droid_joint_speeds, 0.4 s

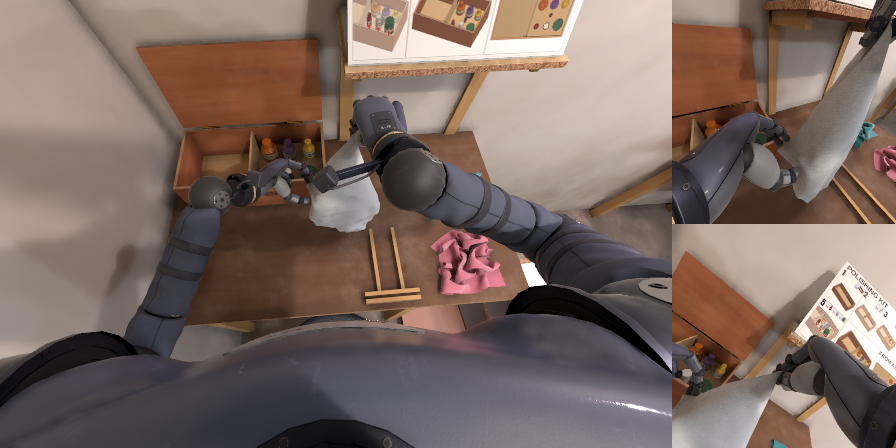R joints 32 31 -55 141 -10 -94 57, 464 -85 382, 47 3 -88, 88 7 47, 0, tips 16 45 125, 25 50 126, 6 50 125, -10 42 56, -22 41 51. L joints 3 18 -21 112 44 -57 23, 457 29 222, -10 -66 -74, -97 22 -6, 41, tips 15 -19 124, 24 -75 126, 6 -75 125, -10 -40 66, -21 -39 59. Torso joints 893. Base. Head -6 66. Camera 110 -6 782, 41 -4 -91, -10 -100 0

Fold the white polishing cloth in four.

[0.00, 0.00, 0.00, 0.00, 0.00, 0.00, 0.00, 1.00, 0.000, 0.000, 0.000, 0.000, 0.000, 0.000, 0.000, 0.000, 0.000, 0.000, 0.000, 0.000, 0.000, 0.000, 0.000, -0.09, 0.21, 0.19, 0.04, 0.44, 0.01, -0.10, 0.57, 0.000, 0.000, 0.000, 0.000, 0.000, 0.000, 0.000, 0.000, 0.000, 0.000, 0.000, 0.000, 0.000, 0.000, 0.000, 0.000, 0.000, 0.000, 0.000, 0.00, 0.00]
